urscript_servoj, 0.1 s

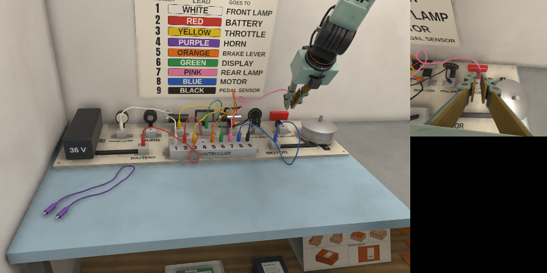R joints -23 45 116 -127 19 153, 852 262 1003, 56 -4 -83, -8 -100 -1, 11. Torso joints 252. Base. Camera -120 771 1414, 86 -17 -49, -16 -99 6
servoj([-0.4096, 0.7798, 2.0207, -2.2235, 0.3312, 2.6663])
rq_move(239)
set_torso([0.252])
set_base([0.000, 0.000, 0.0000])

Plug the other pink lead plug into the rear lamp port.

servoj([-0.3960, 0.8315, 2.0412, -2.4924, 0.3821, 2.8641])
rq_move(255)
set_base([0.000, 0.000, -0.0002])
